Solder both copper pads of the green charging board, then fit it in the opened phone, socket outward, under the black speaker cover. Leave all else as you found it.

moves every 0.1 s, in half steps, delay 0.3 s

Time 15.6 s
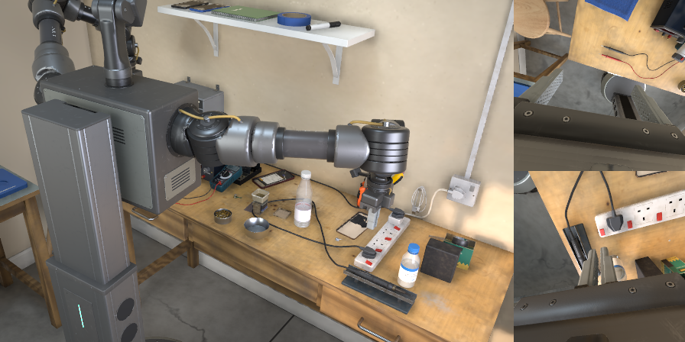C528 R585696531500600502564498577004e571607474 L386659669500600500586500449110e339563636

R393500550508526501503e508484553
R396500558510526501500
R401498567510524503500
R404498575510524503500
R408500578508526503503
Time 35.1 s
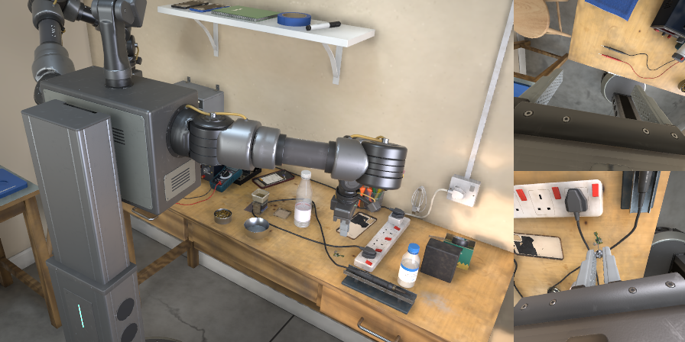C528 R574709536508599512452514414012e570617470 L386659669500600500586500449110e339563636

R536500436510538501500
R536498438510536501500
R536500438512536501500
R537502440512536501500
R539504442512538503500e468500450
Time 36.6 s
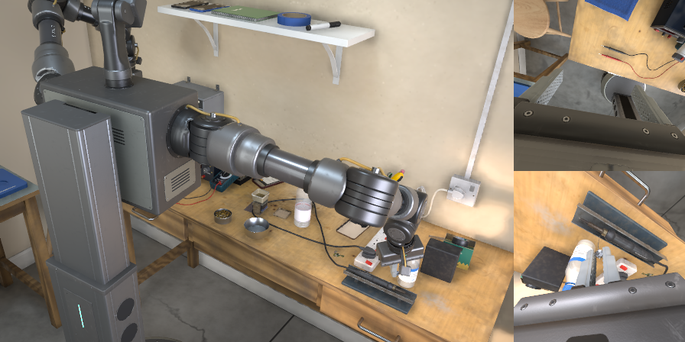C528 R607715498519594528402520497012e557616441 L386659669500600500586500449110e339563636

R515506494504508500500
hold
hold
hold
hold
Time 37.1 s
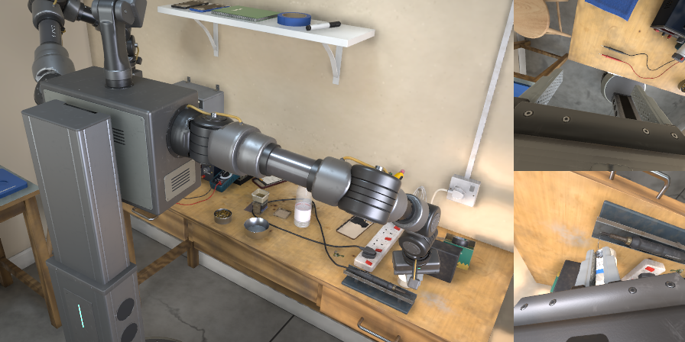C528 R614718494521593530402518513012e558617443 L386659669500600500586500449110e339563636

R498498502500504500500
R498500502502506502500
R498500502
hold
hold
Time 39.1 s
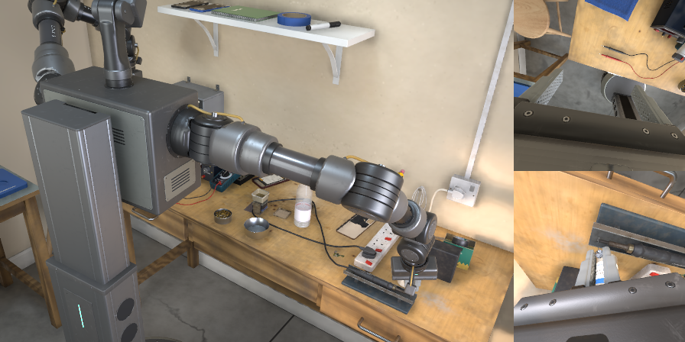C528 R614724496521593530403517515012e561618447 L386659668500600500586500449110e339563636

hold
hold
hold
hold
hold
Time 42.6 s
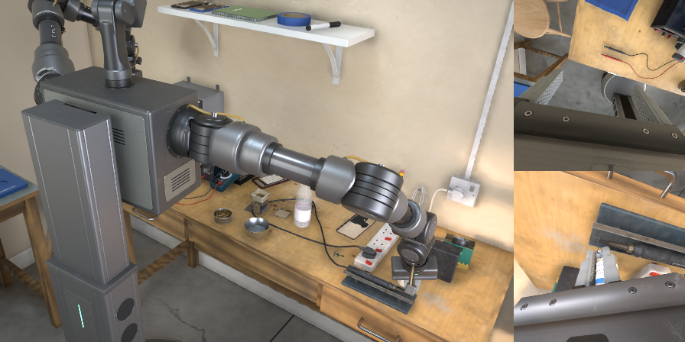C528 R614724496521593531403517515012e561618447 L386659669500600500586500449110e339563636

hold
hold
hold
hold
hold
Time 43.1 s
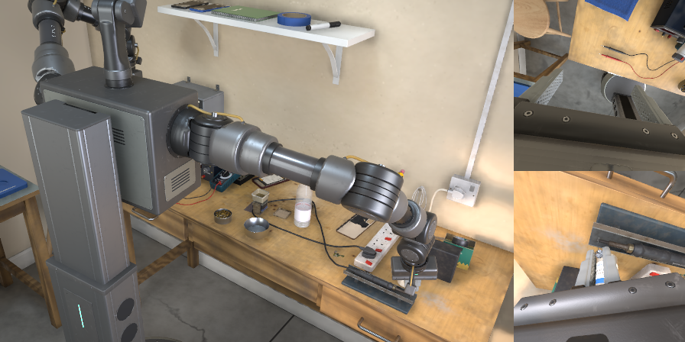C528 R614724496521593531403517515012e561618447 L386659669500600500586500449110e339563636

hold
hold
hold
hold
hold
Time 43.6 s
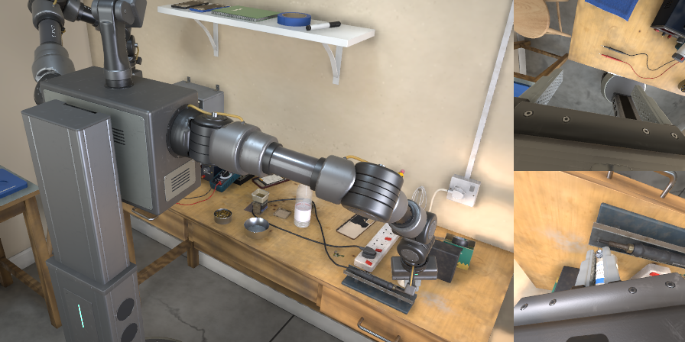C528 R614724496521593531403517515012e561618447 L386659669500600500586500449110e339563636

hold
hold
hold
hold
hold
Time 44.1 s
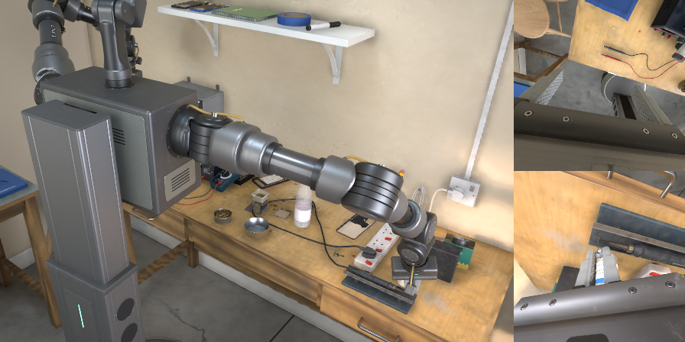C528 R614724496521593531403517515012e561618447 L386659669500600500586500449110e339563636

hold
hold
hold
hold
hold
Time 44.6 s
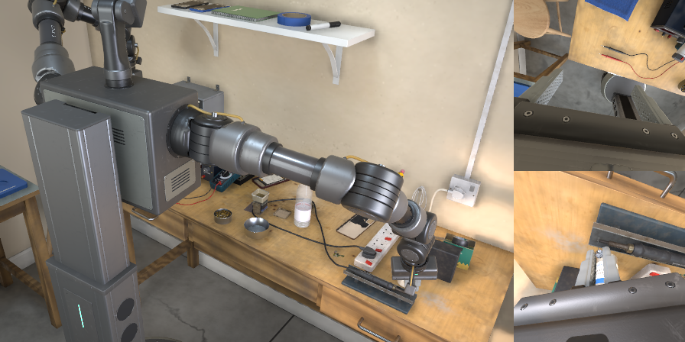C528 R614724496521593531403517515012e561618447 L386659669500600500586500449110e339563636

hold
hold
hold
hold
hold
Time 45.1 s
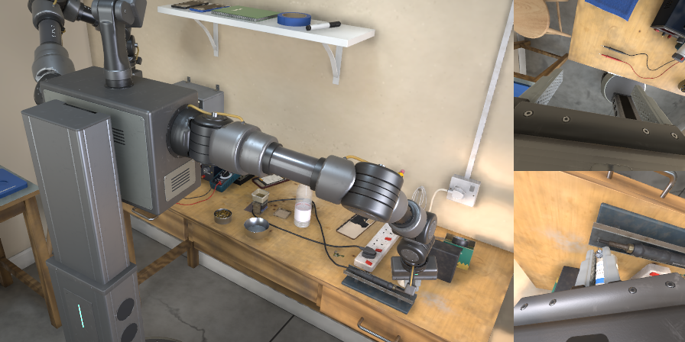C528 R614724496521593531403517515012e561618447 L386659669500600500586500449110e339563636

hold
hold
hold
hold
hold
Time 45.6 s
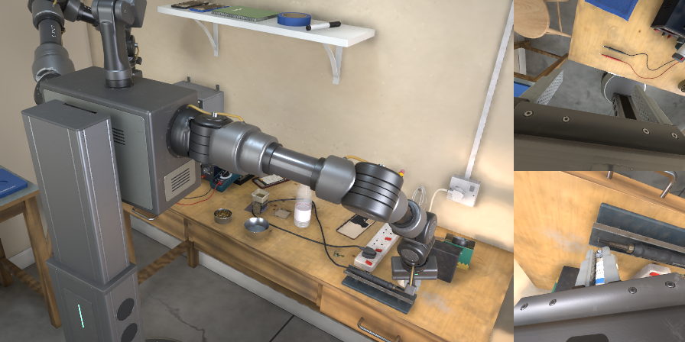C528 R614724496521593531403517515012e561618447 L386659669500600500586500449110e339563636

hold
hold
hold
hold
hold
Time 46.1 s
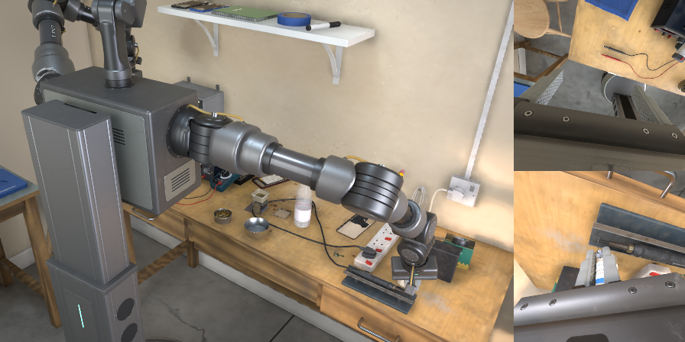C528 R614724496521593531403517515012e561618447 L386659669500600500586500449110e339563636

hold
hold
hold
hold
hold
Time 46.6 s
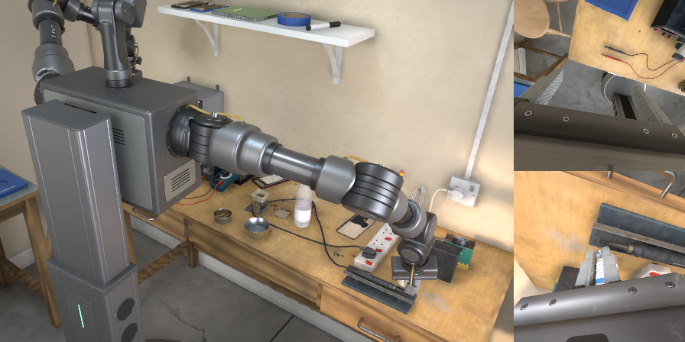C528 R614724496521593531403517515012e561618447 L386659669500600500586500449110e339563636

R498496500
R496496500
R498498500
R500502502
R502504502
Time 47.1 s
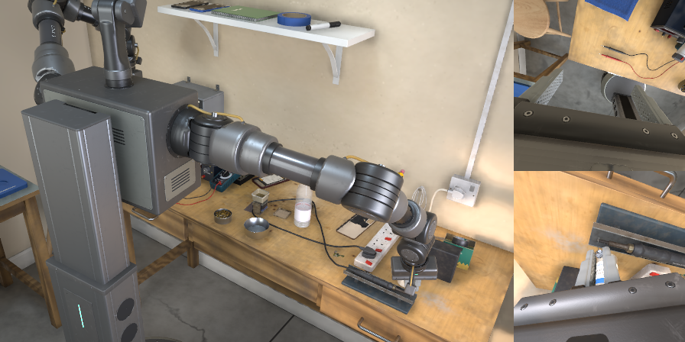C528 R614724496521593531403517515012e561618447 L386659669500600500586500449110e339563636

hold
hold
hold
hold
hold
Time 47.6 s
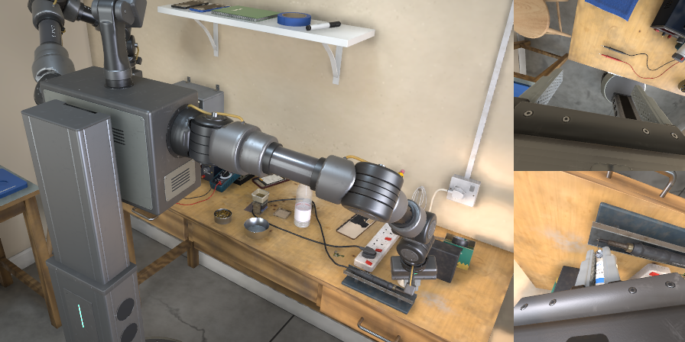C528 R614724496521593531403517515012e561618447 L386659669500600500586500449110e339563636

hold
hold
hold
hold
hold
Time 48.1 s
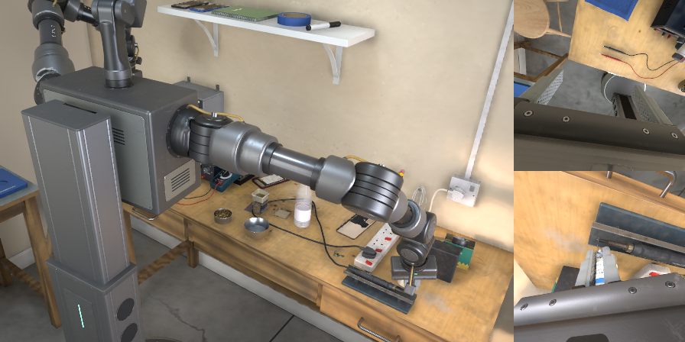C528 R614724496521593531403517515012e561618447 L386659669500600500586500449110e339563636

hold
hold
hold
hold
hold
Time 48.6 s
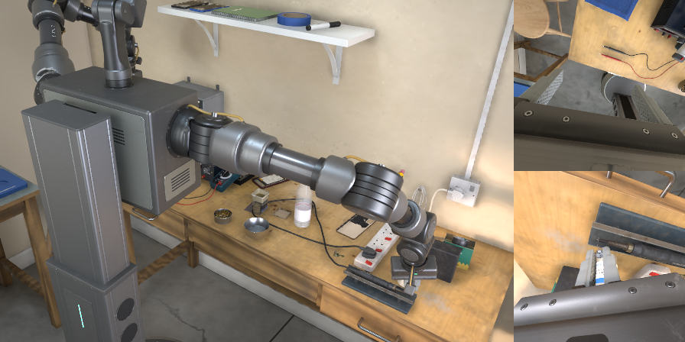C528 R614724496521593531403517515012e561618447 L386659669500600500586500449110e339563636

hold
hold
hold
hold
hold
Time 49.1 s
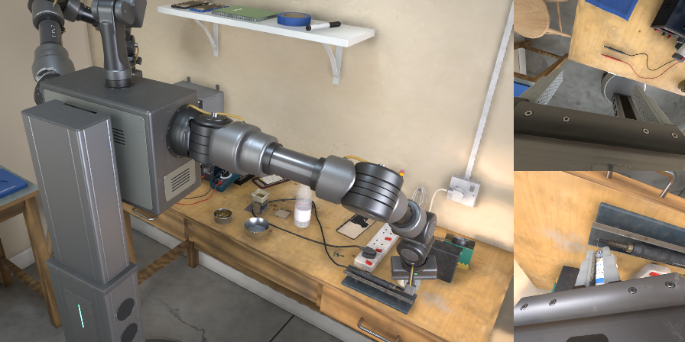C528 R614724496521593531403517515012e561618447 L386659669500600500586500449110e339563636

hold
hold
hold
hold
hold
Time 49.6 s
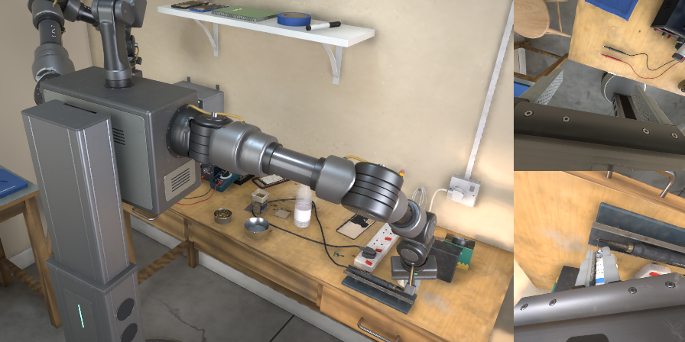C528 R614724496521593531403517515012e561618447 L386659669500600500586500449110e339563636

hold
hold
hold
hold
hold
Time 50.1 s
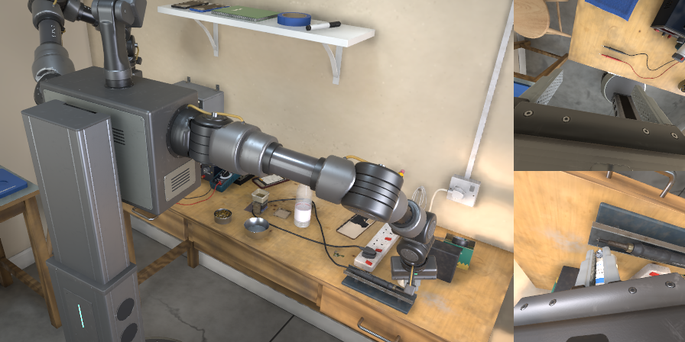C528 R614724496521593531403517515012e561618447 L386659669500600500586500449110e339563636

hold
hold
hold
hold
hold
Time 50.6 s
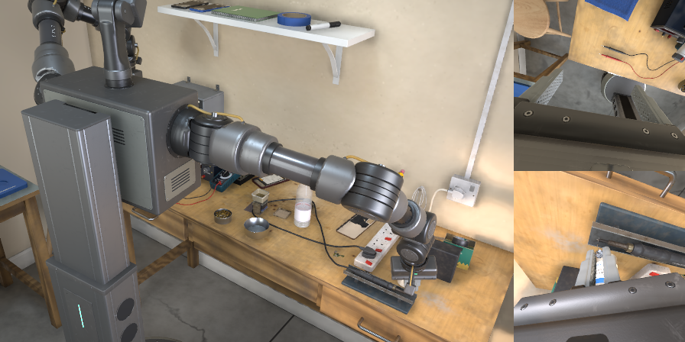C528 R614724496521593531403517515012e561618447 L386659669500600500586500449110e339563636

hold
hold
hold
hold
hold
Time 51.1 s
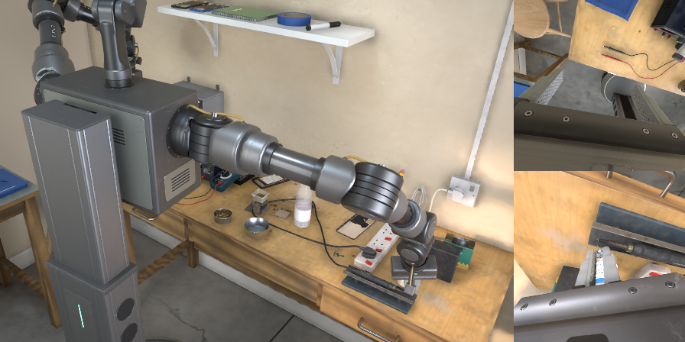C528 R614724496521593531403517515012e561618447 L386659669500600500586500449110e339563636

hold
hold
hold
R498498498
R498496496
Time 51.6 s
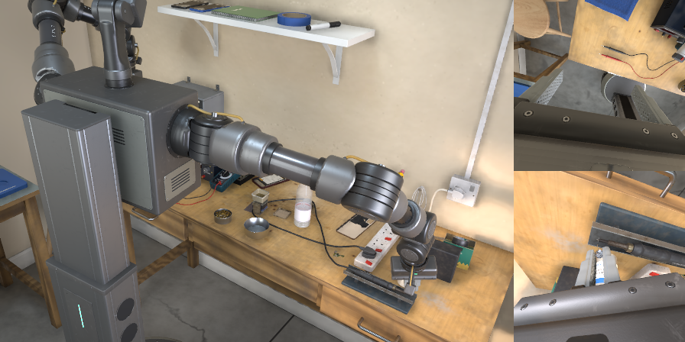C528 R614724496521593531403517515012e561618447 L386659669500600500586500449110e339563636

hold
R502500500
R502504502
R502504504
hold
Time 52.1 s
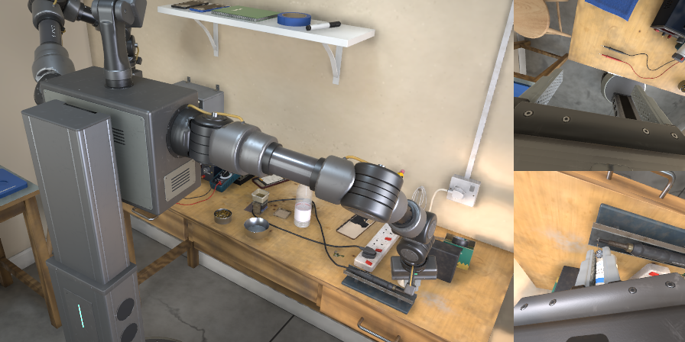C528 R614724495521593531403517515012e561618447 L386659668500600500586500449110e339563636

hold
hold
R500500500
hold
hold
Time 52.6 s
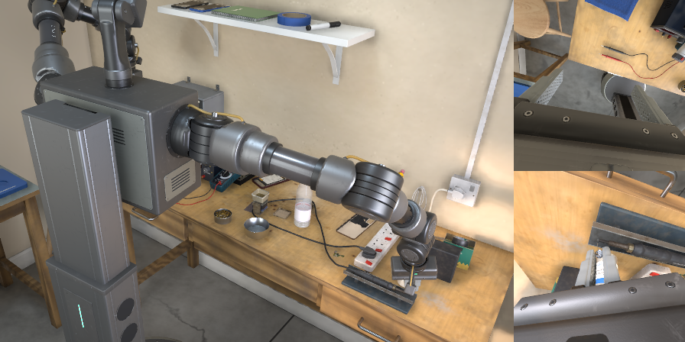C528 R614724496521593531403517515012e561618447 L386659669500600500586500449110e339563636

hold
hold
hold
hold
hold
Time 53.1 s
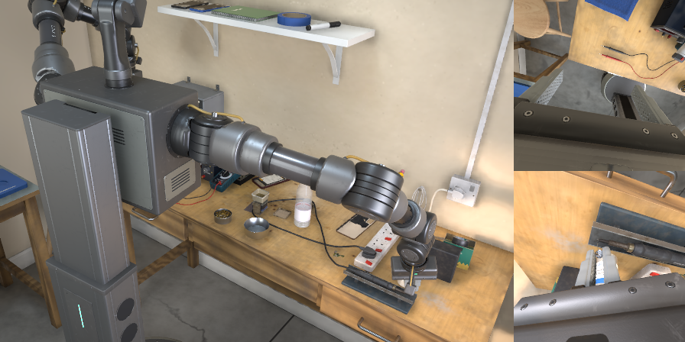C528 R614724496521593531403517515012e561618448 L386659669500600500586500449110e339563636

hold
hold
hold
hold
R500502500
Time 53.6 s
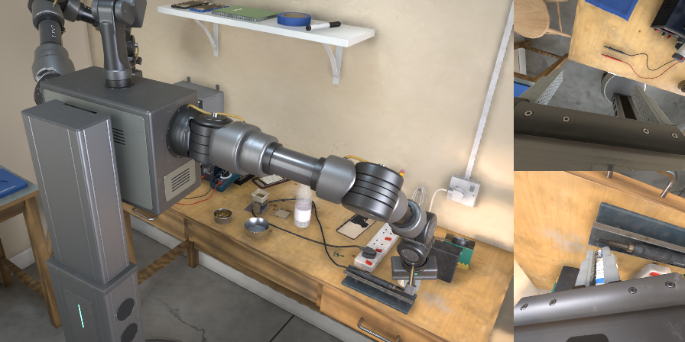C528 R614724496521593531403517515012e561618448 L386659669500600500586500449110e339563636

hold
hold
hold
hold
hold
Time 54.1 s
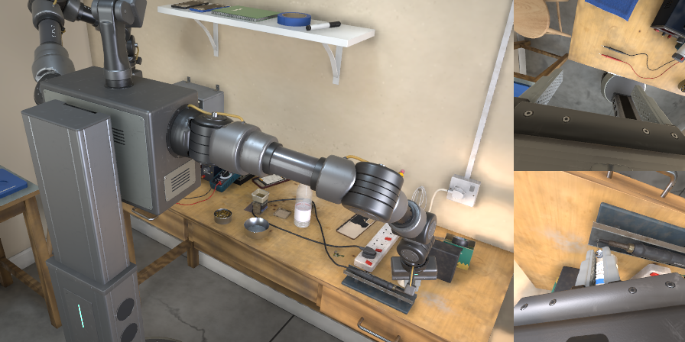C528 R614725496521593531403517515012e561618448 L386659669500600500586500449110e339563636

hold
hold
hold
hold
hold
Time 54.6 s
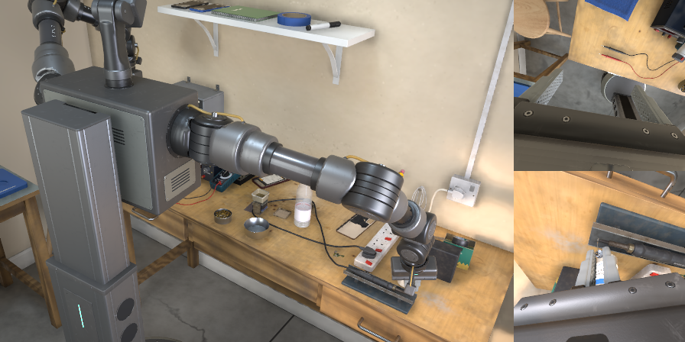C528 R614725496521593531403517515012e561618448 L386659669500600500586500449110e339563636

hold
hold
hold
hold
hold
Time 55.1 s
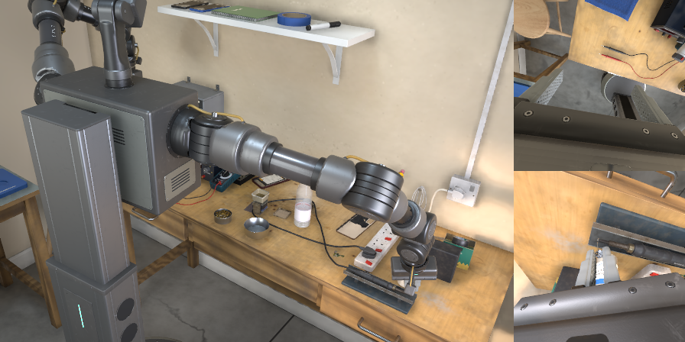C528 R614725496521593531403517515012e561618448 L386659669500600500586500449110e339563636

hold
hold
hold
hold
hold
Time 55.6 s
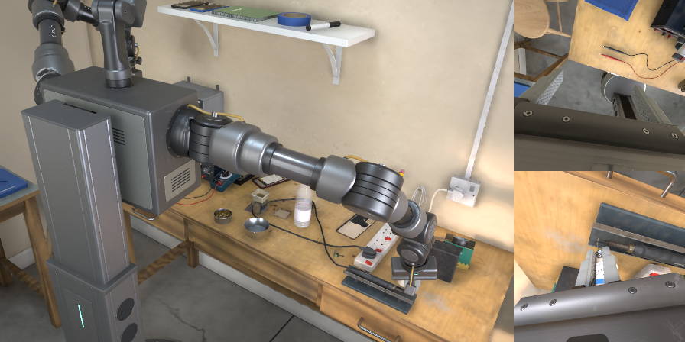C528 R614725496521593531403517515012e561618448 L386659669500600500586500449110e339563636

hold
hold
hold
hold
hold
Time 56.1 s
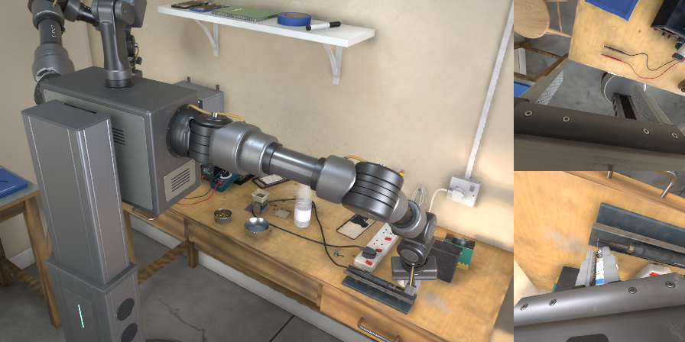C528 R614725496521593531403517515012e561618448 L386659669500600500586500449110e339563636

hold
hold
hold
hold
hold
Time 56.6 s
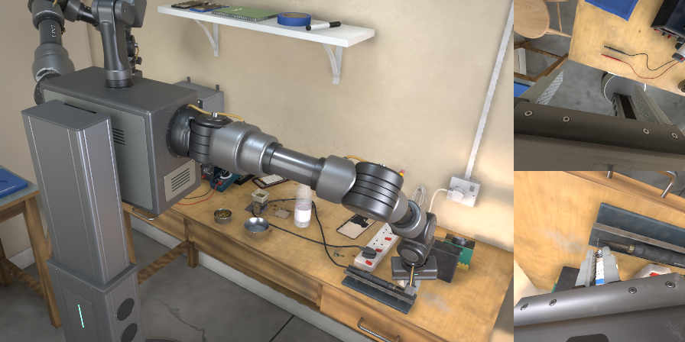C528 R614725496521593531403517515012e561618448 L386659669500600500586500449110e339563636

hold
hold
hold
hold
hold
